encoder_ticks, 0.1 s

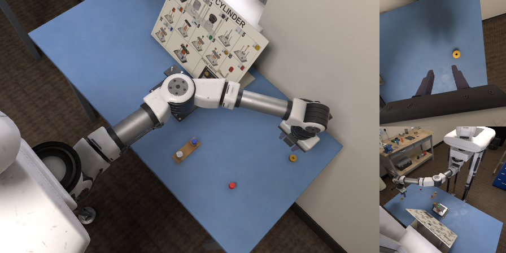R joints -2 96 89 62 90 90 123, 829 -322 104, 10 -1 -100, -5 -100 1, 44. Torso joints 632. Base. Camera 304 -289 1021, 32 23 -92, 72 -69 8
2027,3140,3061,2755,3068,3074,3443,44,632,0,0,2048

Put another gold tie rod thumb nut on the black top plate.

2120,3118,3082,2630,3088,3048,3452,44,632,0,0,2048
